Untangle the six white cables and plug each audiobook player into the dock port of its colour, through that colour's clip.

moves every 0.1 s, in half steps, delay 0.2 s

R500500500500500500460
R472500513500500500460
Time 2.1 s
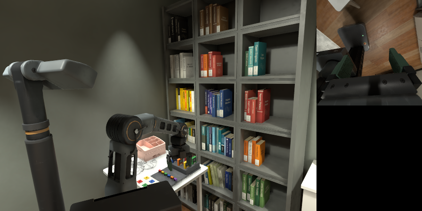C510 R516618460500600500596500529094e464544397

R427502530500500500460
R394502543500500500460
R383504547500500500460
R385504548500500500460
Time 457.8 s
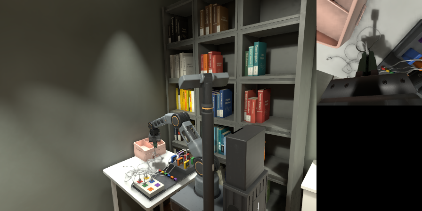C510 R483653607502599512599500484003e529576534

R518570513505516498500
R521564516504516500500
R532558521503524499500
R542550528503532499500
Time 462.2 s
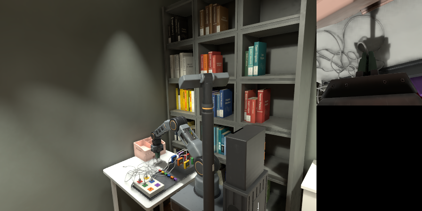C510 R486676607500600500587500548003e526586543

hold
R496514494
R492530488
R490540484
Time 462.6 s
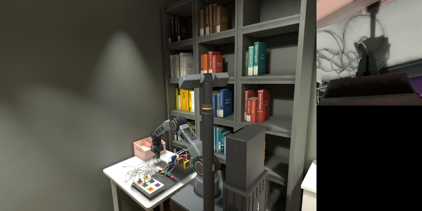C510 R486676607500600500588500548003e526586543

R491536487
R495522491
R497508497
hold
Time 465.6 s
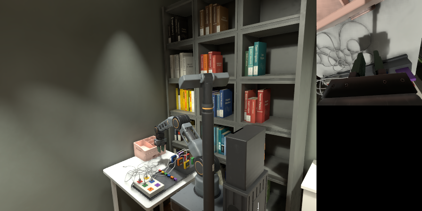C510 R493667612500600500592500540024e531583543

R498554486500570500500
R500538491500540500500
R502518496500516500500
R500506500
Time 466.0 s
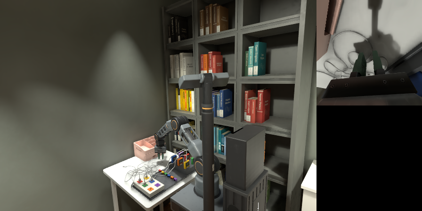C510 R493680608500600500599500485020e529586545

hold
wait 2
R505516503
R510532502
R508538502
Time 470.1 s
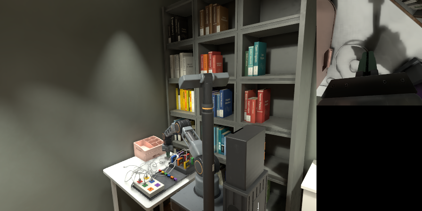C510 R509685625500600500598500481003e535595555

R502482505512500497500
R501464512522500495500
R502456514529500496500
R502454514531500495500
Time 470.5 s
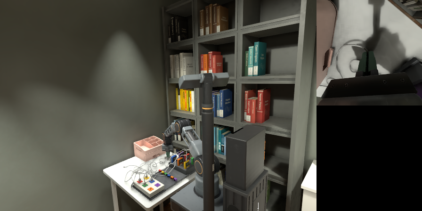C510 R509683626501600503598500481003e535594554

R504452515530504492500
R505450518530508492500
R506448520530510492500
R507446519530510492500
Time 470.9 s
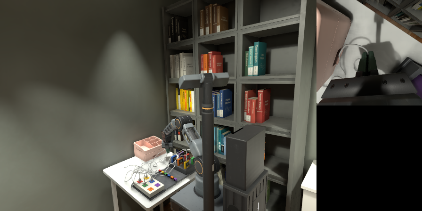C510 R510674629505597524598500480003e536585548

R506446520530510492500
R505450518528508493500
R503468512518506495500
hold
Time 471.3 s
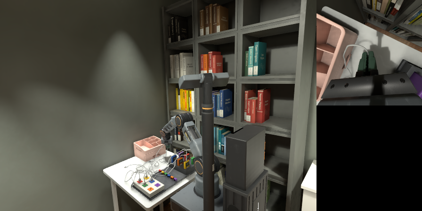C510 R511663633512589544596500473003e536580542

hold
hold
hold
hold
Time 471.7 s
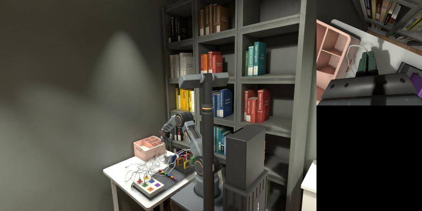C510 R511659634516585551596500471003e536578541

hold
hold
hold
hold
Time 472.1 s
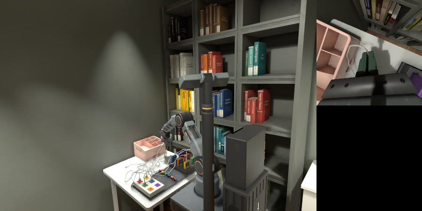C510 R511659634516585550596500471003e536578541

hold
hold
hold
hold
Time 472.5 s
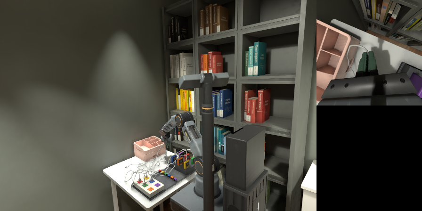C510 R511659634516585550596500471003e536578541

hold
hold
R499478506504500500500
R499456511507500499500
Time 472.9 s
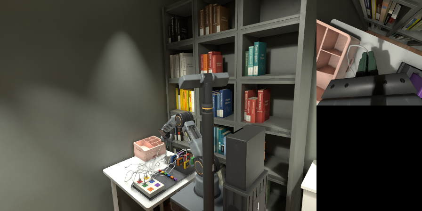C510 R511659634516585550596500471003e536578541

R498442514508500497500
R498444514509500495500
R497444516511500496500
R498444514510500498500
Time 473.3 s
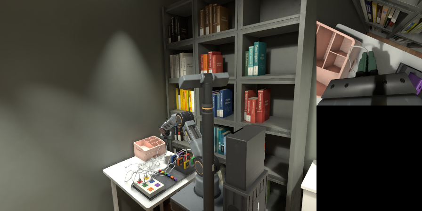C510 R511652636516583554596500471003e537577539

R498444514510500498500
R498448514510500498500
R498468510
hold
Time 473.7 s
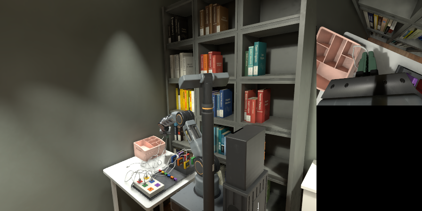C510 R511640639518578559596500471003e537575537

R500500500
hold
hold
hold
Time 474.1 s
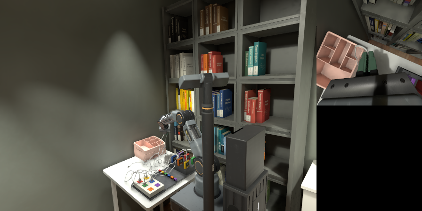C510 R510636640518577561596500471003e537575536

hold
hold
hold
hold
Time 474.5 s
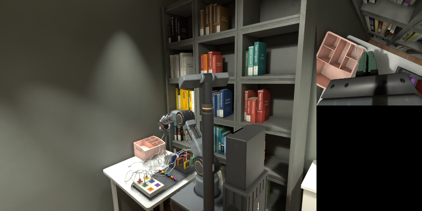C510 R510636640518577561596500471003e537574536

hold
hold
hold
hold
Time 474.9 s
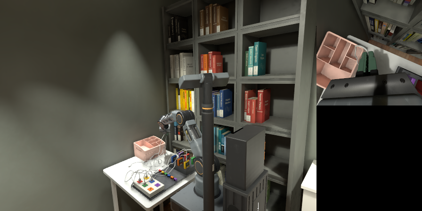C510 R510636640518577561596500471003e537574536

hold
hold
hold
R505528498492502503500
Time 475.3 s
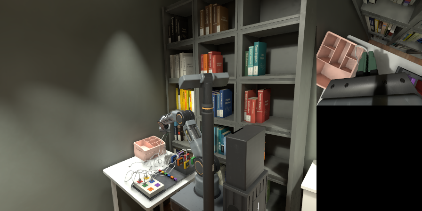C510 R510636640518577561596500471003e537574536

R512556497482504505500
R516572499479504508500
R514570498479504508500
R513568495479504508500
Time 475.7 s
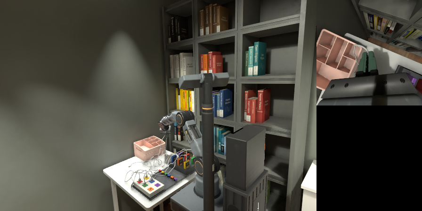C510 R512643640518582555595500469003e537577540

R513570495479504508500
R514568493479504508500
R514568493479506508500
R511564494479506508500
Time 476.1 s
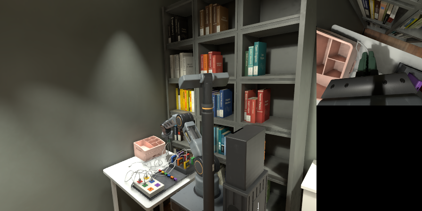C510 R514656639515589543594501467003e537581545

R509560495476506509500
R507556494475506511500
R505554494477508511500
R504552491477508511500
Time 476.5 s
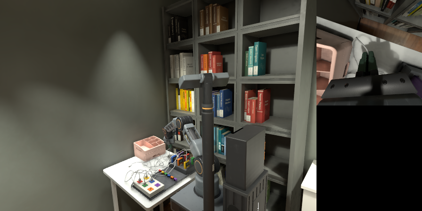C510 R517669638511596527593500463003e538588551

R504550491478508510500
R503552493478508510500
R503548495478506510500
R503532497485504508500
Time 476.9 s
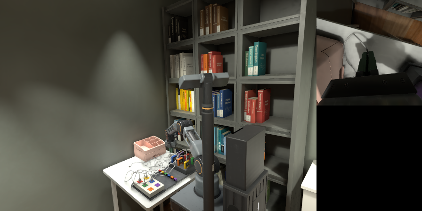C510 R518680637504599510591500458003e539597557

R501512498494502504500
hold
hold
hold
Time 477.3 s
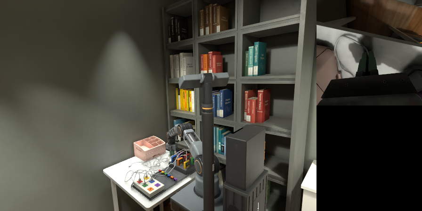C510 R518687636499600500589500455003e540604561

R500498500500500500515
hold
hold
hold
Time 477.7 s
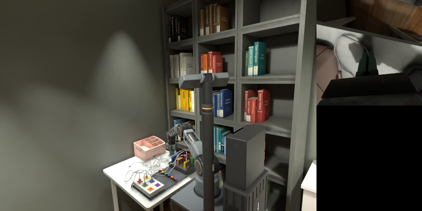C510 R518687636500600499589500455003e540604561

hold
hold
R500494500
R500466500
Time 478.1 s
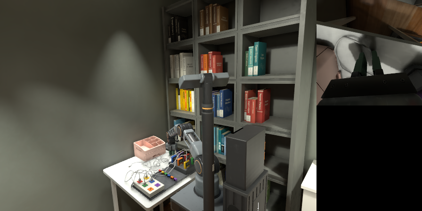C510 R518687636500600499589500455018e540604561

R501438498500500500506
R498424495
R493430486
R485440471
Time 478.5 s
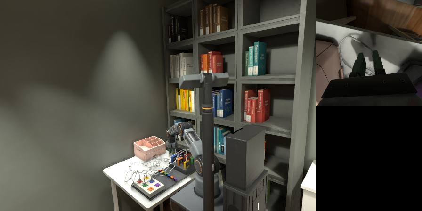C510 R518681636500600500589500455024e540601559

R478448457
R476452447
R473452444
R473454444
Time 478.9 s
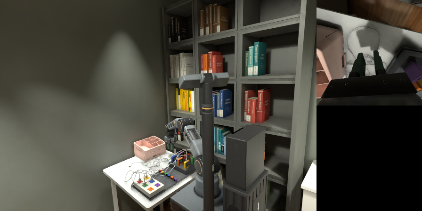C510 R516668630500600500589500455024e540591553

R475460449
R484474468
hold
hold
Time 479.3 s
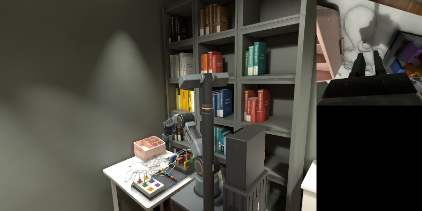C510 R510658619500600500589500455024e539580544

hold
hold
R495510478488480501496
R488522455479458503500
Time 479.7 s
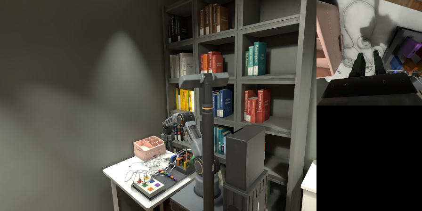C510 R509657617500600500589500455024e539579543

R485526442472448503500
R487526443472448503500
R489524444472448503500
R488526446471448504500
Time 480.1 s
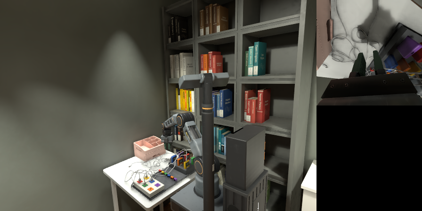C510 R508660610500599487597497477020e538580543

R489528448472450503500
R494532455475456502500
R500540467486474502500
R505548476495490502500
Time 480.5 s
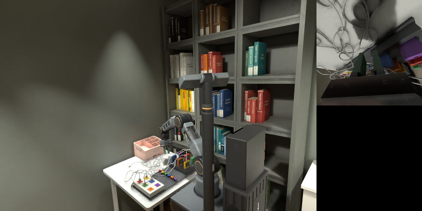C510 R505666598506595469599498515020e535582544

R510554483
R510550487
R508532493
hold
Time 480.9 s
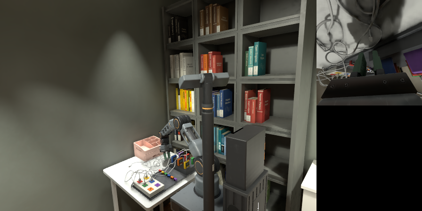C510 R506675593510593464596501527020e533585546

R500500500
hold
hold
R501510503494510499500
R502518505488518497500
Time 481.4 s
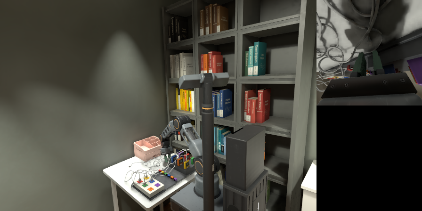C510 R507680592509593464596501526020e533586547

R503522508484522497500
R500522504486518498500
R501524503492512498500
R500522500
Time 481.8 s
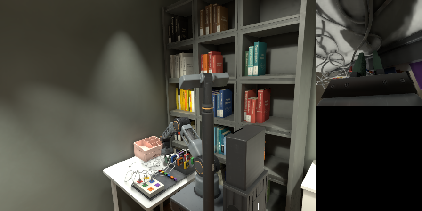C510 R507683593506589455599501515020e533592552

R500512500
hold
hold
R500502500500500500492
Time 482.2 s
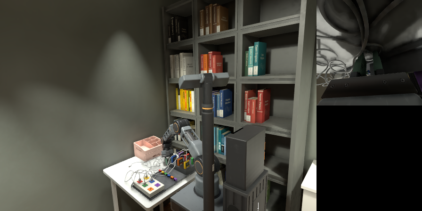C510 R507687593505588453599500511020e533594553

hold
hold
R500502500500500500494
R500500500500500500495
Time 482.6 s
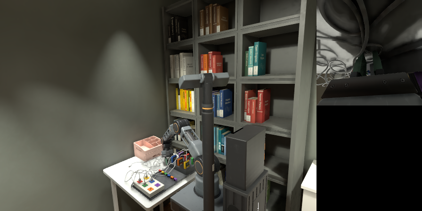C510 R507687593505588453599500511015e533594553

hold
hold
R500502500500500500496
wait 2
R501484507
R504470515500498500500
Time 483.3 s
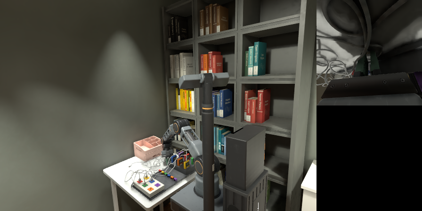C510 R507687593505588453599500511010e533594553

R509466524500492500500
R513476528500486500500
R519488531500476500500
R523496535500468500500
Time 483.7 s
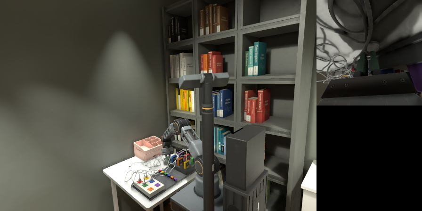C510 R508682596506588453599500513010e533593553

R526502539500464500500
R527504537500464500500
R521510530500472500500
R515518525500480500500
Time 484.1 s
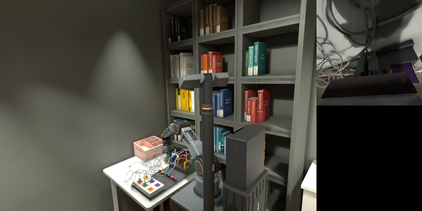C510 R513680603515588455594501533010e533598555

R509526518
R506528511
R504520506
R501508503
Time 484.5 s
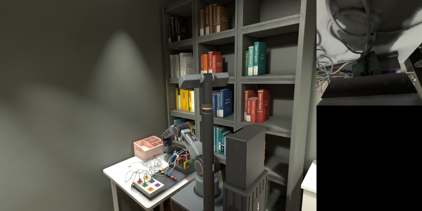C510 R516685609522588458588501547010e533604559

hold
hold
R500500500500500500511
hold
hold
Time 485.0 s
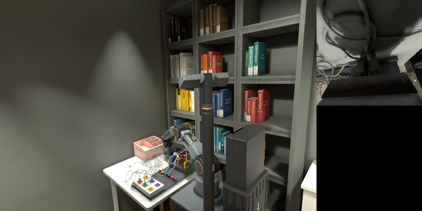C510 R517686609522588458588501547010e533605559

hold
hold
hold
R497484503
R491458509
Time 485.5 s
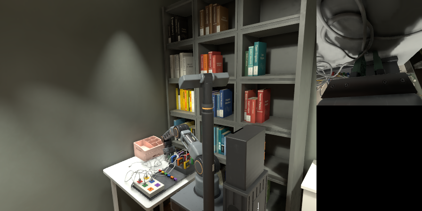C510 R517686609522588458588501547021e533605559

R486440511503502499500
R483440508506508501500
R477446498513520500500
R473454487523538502500
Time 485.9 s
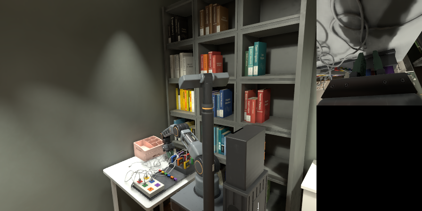C510 R515678611522589459589500546021e533603558

R467458480530550503500
R468460479532552502500
R468460479532552502500
R468460479532552502500
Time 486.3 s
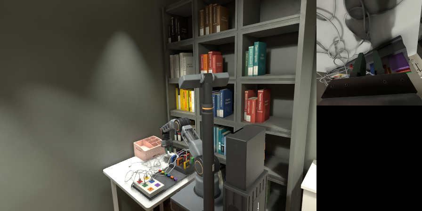C510 R509668608510595470598496520021e534591552

R468460479531552504500
R468462479531552504500
R476470485525542503500
R488484492513522501500
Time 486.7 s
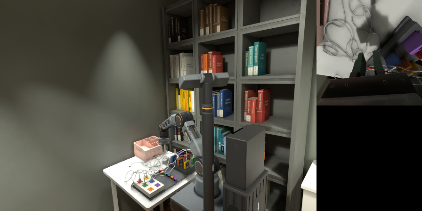C510 R502660604501600491598497481021e536578540

hold
R500500500500500500500
hold
hold
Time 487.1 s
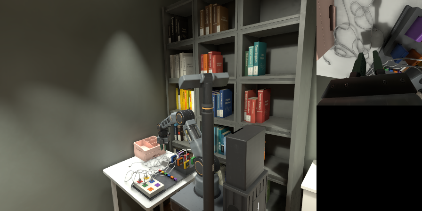C510 R500657602500600499594500467021e536573534

hold
R500530467500534500505
R500562434500568500500
R500578419500590500500
R501578426500596500500
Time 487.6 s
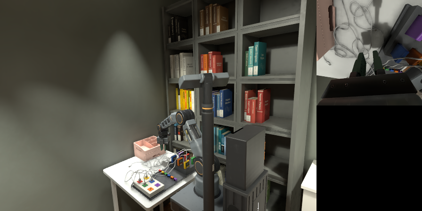C510 R500659600500600500592500460021e536572533

R499576440500586500500
R500570456500566500500
R499546478500538500500
hold
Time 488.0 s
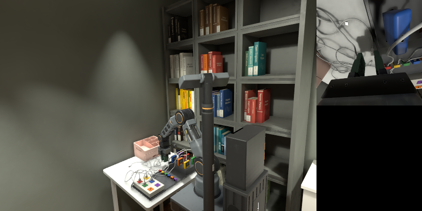C510 R500675585500600500550500413026e535571530

R501502498
hold
hold
hold
